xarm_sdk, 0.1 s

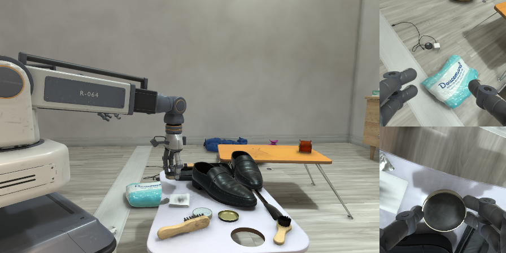R 526 -203 314, -2 2 -100, 38 92 1, 47, tips 0 -31 145, 12 32 146, -12 32 147. L 623 332 471, 70 -2 -72, 8 -99 11, 63, tips 0 41 145, 12 -40 147, -12 -40 146. Camera -79 -808 608, 75 65 -14, 66 -76 0
right.set_servo_cartesian([526.2, -203.4, 314.0, 179.5, -1.3, 157.4])
right.set_gripper_position(314)
right.move_thumb(0.0, -31.2, 145.3)
right.move_index(11.5, 32.3, 146.4)
right.move_middle(-11.5, 32.4, 146.7)
left.set_servo_cartesian([622.7, 331.8, 470.9, 171.6, -43.5, 10.5])
left.set_gripper_position(428)
left.move_thumb(0.0, 40.8, 145.3)
left.move_index(11.5, -40.1, 146.6)
left.move_middle(-11.5, -39.5, 146.4)

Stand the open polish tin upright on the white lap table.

right.set_servo_cartesian([523.4, -207.3, 304.8, 180.2, 0.0, 159.9])
right.set_gripper_position(214)
right.move_thumb(0.0, -17.5, 141.6)
right.move_index(11.5, 20.9, 144.4)
right.move_middle(-11.5, 20.9, 144.7)
left.set_servo_cartesian([606.5, 352.9, 465.8, 174.8, -36.9, 14.4])
left.set_gripper_position(433)
left.move_thumb(0.0, 41.5, 145.3)
left.move_index(11.5, -40.6, 146.6)
left.move_middle(-11.5, -40.3, 146.5)
